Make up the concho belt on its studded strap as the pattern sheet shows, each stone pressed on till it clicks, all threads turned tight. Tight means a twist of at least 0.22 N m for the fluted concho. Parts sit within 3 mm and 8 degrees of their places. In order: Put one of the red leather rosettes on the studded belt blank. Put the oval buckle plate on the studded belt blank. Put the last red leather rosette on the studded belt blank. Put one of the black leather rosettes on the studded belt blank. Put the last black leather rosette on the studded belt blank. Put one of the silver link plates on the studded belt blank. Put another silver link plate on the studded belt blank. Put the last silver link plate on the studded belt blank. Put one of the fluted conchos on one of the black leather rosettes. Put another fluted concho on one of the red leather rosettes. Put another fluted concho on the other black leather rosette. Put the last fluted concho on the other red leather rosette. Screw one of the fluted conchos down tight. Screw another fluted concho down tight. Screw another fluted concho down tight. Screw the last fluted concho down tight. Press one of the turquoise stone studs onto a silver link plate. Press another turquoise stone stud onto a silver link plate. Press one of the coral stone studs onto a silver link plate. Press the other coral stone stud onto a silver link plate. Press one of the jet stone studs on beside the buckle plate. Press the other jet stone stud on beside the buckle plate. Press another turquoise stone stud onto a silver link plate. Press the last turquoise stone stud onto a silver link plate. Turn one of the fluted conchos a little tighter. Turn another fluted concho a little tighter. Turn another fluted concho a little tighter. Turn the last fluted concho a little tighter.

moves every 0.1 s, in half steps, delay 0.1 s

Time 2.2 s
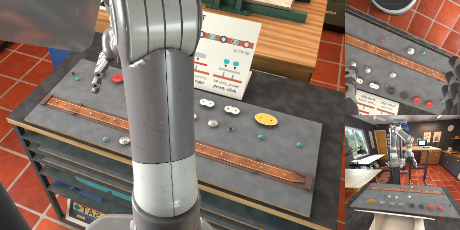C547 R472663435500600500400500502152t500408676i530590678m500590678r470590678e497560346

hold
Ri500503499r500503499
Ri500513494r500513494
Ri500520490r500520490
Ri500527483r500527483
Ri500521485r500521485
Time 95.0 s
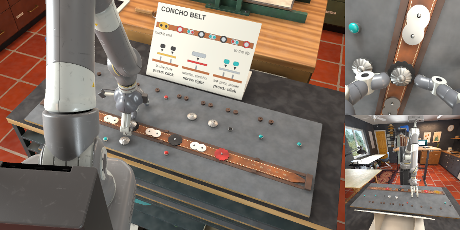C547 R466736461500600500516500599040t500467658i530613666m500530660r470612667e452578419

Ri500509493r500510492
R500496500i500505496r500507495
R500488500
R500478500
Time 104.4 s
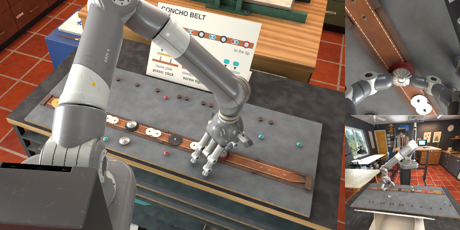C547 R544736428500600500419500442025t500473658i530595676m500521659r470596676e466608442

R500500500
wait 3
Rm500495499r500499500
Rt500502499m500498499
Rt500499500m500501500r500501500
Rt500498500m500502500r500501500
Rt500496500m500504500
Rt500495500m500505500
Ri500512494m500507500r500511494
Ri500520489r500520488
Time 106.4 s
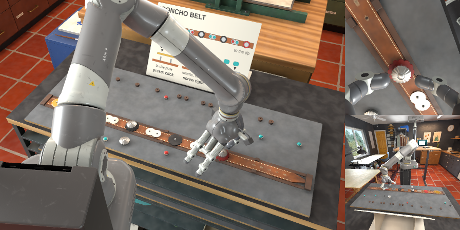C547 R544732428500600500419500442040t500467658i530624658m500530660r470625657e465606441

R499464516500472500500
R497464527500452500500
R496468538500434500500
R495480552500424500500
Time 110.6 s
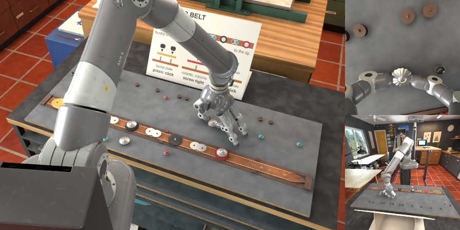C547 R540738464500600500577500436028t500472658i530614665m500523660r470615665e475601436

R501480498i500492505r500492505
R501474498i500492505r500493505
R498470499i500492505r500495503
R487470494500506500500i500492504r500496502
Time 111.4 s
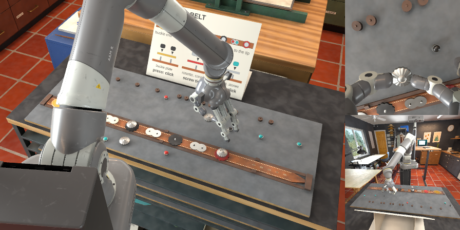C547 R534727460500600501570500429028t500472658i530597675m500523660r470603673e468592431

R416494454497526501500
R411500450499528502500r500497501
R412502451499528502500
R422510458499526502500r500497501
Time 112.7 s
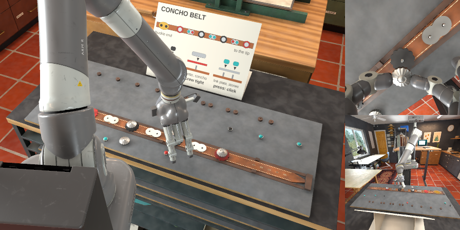C547 R501729442500600500538500408027t500472658i530595676m500523660r470595676e446580422

R521518509
R516516506
R508514503
R502512501
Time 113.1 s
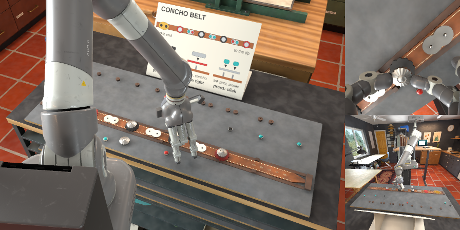C547 R505733444500600500539500408027t500472658i530594676m500523660r470595676e450584426

R500512500
R498512499
R500508500
hold
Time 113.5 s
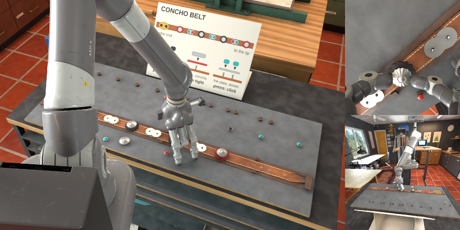C547 R505736444500600500538500408027t500473658i530594676m500523660r470595676e451586427

hold
R500502500500518500500
R500502500500538500500
R500502500500560500500
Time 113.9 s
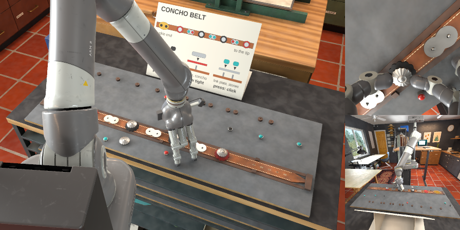C547 R505736444500600500534500406027t500473658i530595676m500523660r470595676e451586428

R500502500500578500500
R500502500500588500500
R500502500500586500500
R501502498500568500500
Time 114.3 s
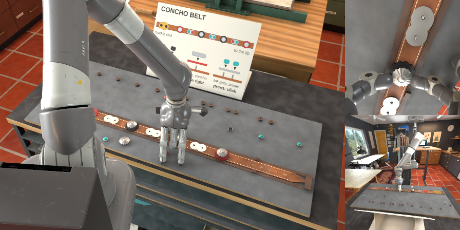C547 R505736444500600500480500402027t500473658i530595676m500523660r470595676e443591432

R501502498500548500500
R501502498500524500500
R501502498500508500500
hold
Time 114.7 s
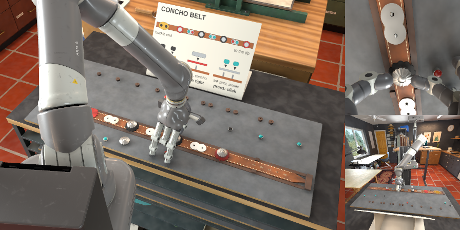C547 R505736444500600500445500416027t500473658i530595676m500523660r470595676e439594434

hold
R500500500
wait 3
Rt500503499m500496499
Rt500501500m500499500
Rt500499500m500501500
Rt500497500m500503500
Rt500495500m500504500
Rt500495500i500505497m500506500r500505497
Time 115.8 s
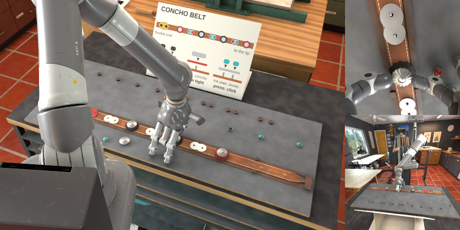C547 R505736444500600500445500417030t500471658i530595676m500525660r470595676e438595434

Ri500512494r500516492
Ri500521488r500517491
Ri500520488r500519488
Ri500515489r500514489
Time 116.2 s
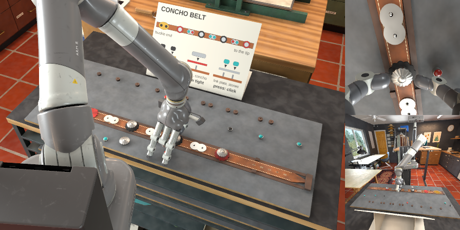C547 R505736444500600500445500417039t500467658i530611668m500530660r470610668e438595434

R500498500i500510492r500511491
R501492498
R499484497
R498474499i500501499r500502499
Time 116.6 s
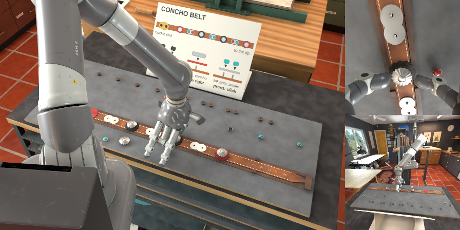C547 R505735444500600500445500417040t500467658i530624658m500530660r470623658e438594434

R496468499500496500500
R484464499500484500500
R469464499500470500500i500502498
R450466500500454500500
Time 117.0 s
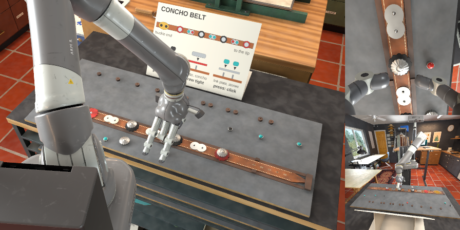C547 R503727444500600500452500412040t500467658i530623659m500530660r470625657e436589429

R432474498498442499500
R415488498498436499500
R403498498500434500500
R398500497500432500500
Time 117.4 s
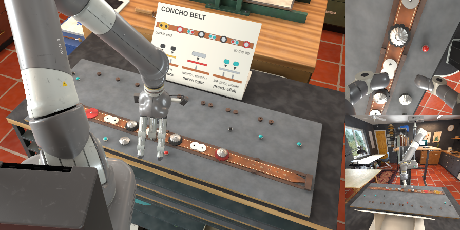C547 R486723444500600500495500400040t500467658i530623659m500530660r470625657e430579417

R404504496499432502500
R418516496499436502500
R436526498499444502500
R455532499500460500500
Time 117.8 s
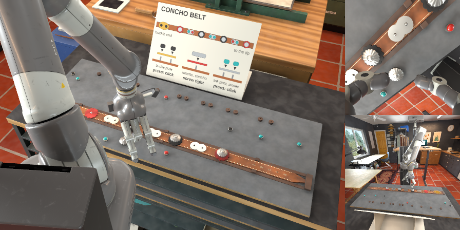C547 R467725443500600500544500410040t500467658i530623659m500530660r470625657e426574407

R471530497500474500500
R487516498
R497504501
hold
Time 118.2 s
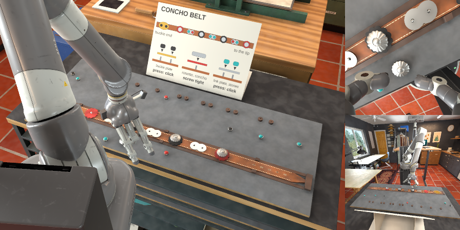C547 R461730443501600500559499419040t500467658i530623659m500530660r470625657e425575410

hold
R499514502
R497530501
R497534501
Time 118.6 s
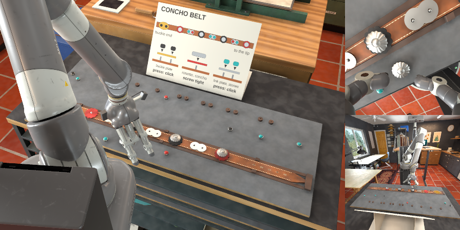C547 R461732443501600500558500419040t500467658i530623659m500530660r470625657e426576411

R499528502
R500520500
R500514500
hold
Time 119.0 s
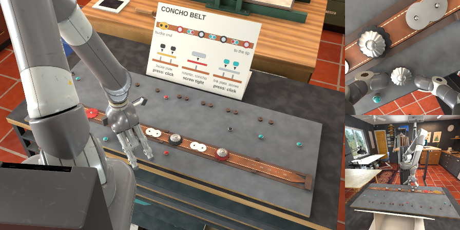C547 R461738443500600500558500419040t500467658i530623659m500530660r470625657e427579416

R500502500
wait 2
Rt500505500i500502498m500496500
Rt500506500m500495500
Rm500495500
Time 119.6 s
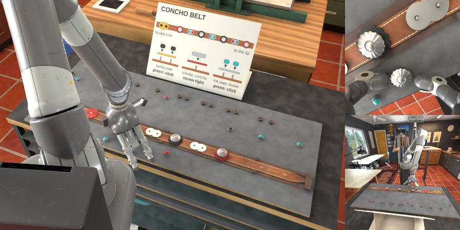C547 R461739443500600500558500419038t500468658i530623659m500529660r470625657e428580417

Rt500504500m500495500
Rm500495500
Rt500503500m500495500
Rt500499499i500502498m500498499r500499501
Rt500501498i500499500m500495497r500496503
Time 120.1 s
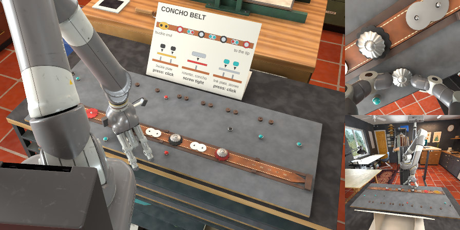C547 R461739443500600500558500419028t500472658i530622659m500524661r470625657e428580417

R500500500t500503498i500495504m500494497r500493506
R500496500i500493506r500493506
R500492500t500505498i500494505m500493498r500492506
R500486500i500495503r500492506
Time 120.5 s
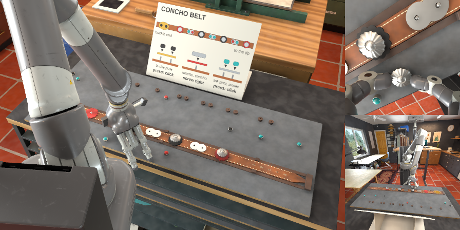C547 R461739443500600500558500419027t500472658i530615666m500523660r470619662e428580417

R500480500i500496503r500492506
R500474500i500498501m500493497r500492505
R500472500500496500500
R497468505499482502500
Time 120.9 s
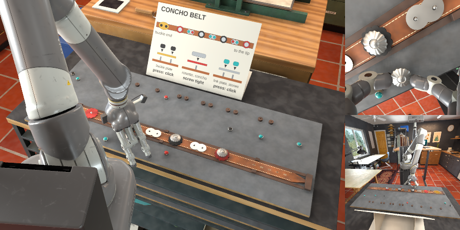C547 R461734443500600500558500419027t500472658i530607671m500523660r470609669e427577413

R489466512500464500500i500497502r500495503
R482468519500440500500i500495503r500493503
R474474528500420500500
R469484539500408500500i500498501r500496502
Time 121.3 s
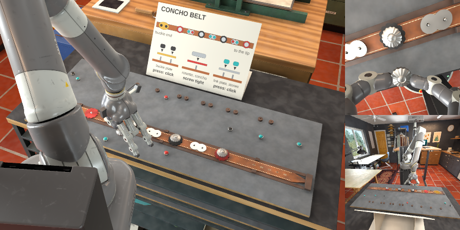C547 R459727445500600500579500438027t500472658i530605672m500523660r470602673e427573407

R463496545500404500500i500498501r500496502
R459500547500402500500
R460500546500402500500
R460498546500402500500i500498501
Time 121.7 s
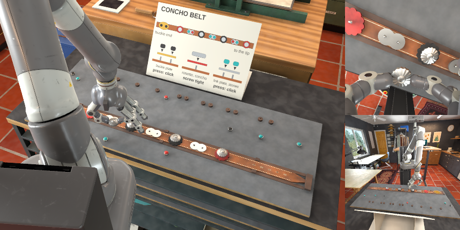C547 R451725455500600500600500507027t500472658i530602673m500523660r470596676e430572407

R460498546500402500500
R459500547499402502500
R459500547499404502500
R462498547502404501500i500498501
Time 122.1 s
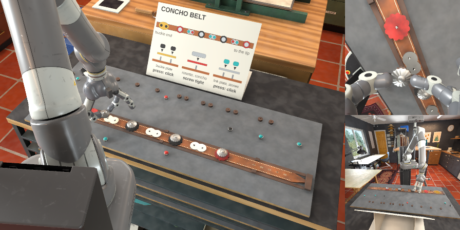C547 R442725465500600500567500574027t500472658i530601674m500523660r470595676e432574411

R461500544502402501500
R466506537500406500500
R473514533500414500500
R480518523502432501500
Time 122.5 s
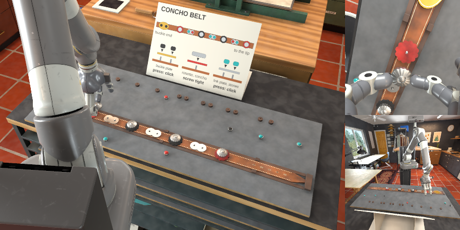C547 R433726474500600500499500600027t500472658i530599675m500523660r470595676e435577416

R487516516502454501500
R493510507500478500500
R498504503
hold
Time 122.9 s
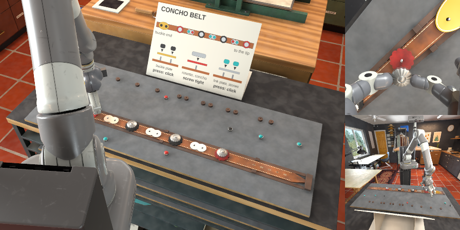C547 R430729478500600500462500593027t500472658i530599675m500523660r470595676e437580420

hold
R492506494502500501500
R481512489
R481516489
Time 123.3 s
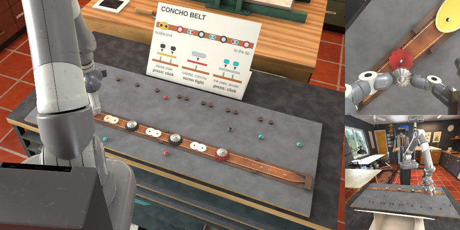C547 R429730478500600500462500593027t500472658i530599675m500523660r470595676e437580421

R486516493
R492516497
R498514499
R500512500
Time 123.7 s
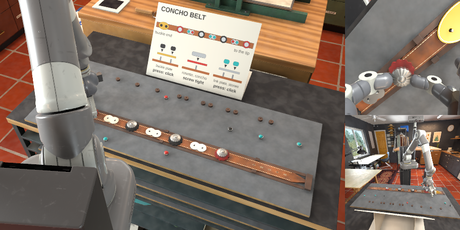C547 R426733476500600500462500593027t500472658i530599675m500523660r470595676e435582422

R500512500
hold
R500502500t500505498i500499500m500493497
hold
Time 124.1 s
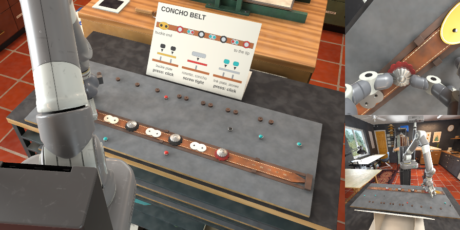C547 R426736476500600501462500593025t500473658i530599675m500521660r470595676e435583423

Ri500499500
R500502500500502500500i500497501m500493497
R500502500500514500500
R500502500499532502500
R500502500499554502500
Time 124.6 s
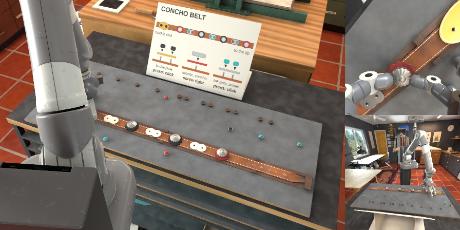C547 R426736476500600501466499594025t500473658i530596676m500521660r470595676e434583423

R502502501500570500500
R502502501500582500500
R502502501500586500500
R502502501500588500500
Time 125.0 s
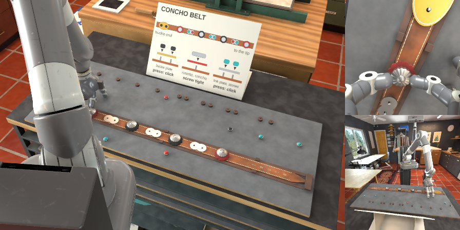C547 R426736476499600500515500599025t500473658i530595676m500521660r470595676e430584422

R500502500500588500500
R500502500500584500500
R500502500500578500500
R500502500500560500500e464510493
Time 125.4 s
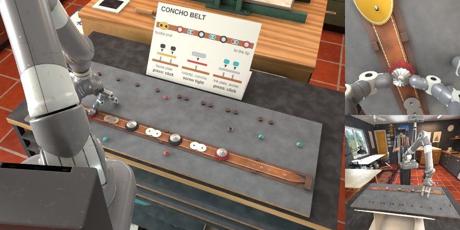C547 R427736476499600500572500569025t500473658i530595676m500521660r470595676e422585421

R502500501500540500500
R502500501500522500500
hold
hold
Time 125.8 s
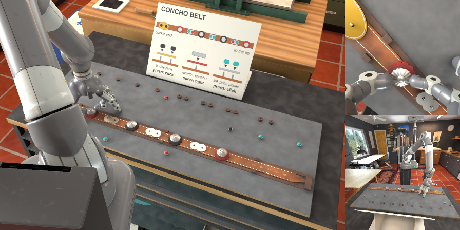C547 R427736476499600500591500541025t500473658i530595676m500521660r470595676e417586419

R499502502t500504498m500495498
Rt500501500m500498500
Rt500499500m500501500
Rt500497500m500502500
Rt500496500m500504500
Rt500495500m500505500
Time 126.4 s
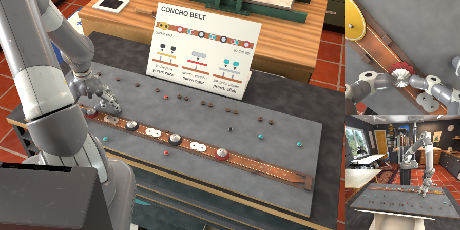C547 R427736476499600501591500541027t500472658i530595676m500522660r470595676e417586419

Ri500514492m500507500r500512493
Ri500520489r500516491
Rt500499500i500520488r500523485
Ri500515489m500502500r500519487
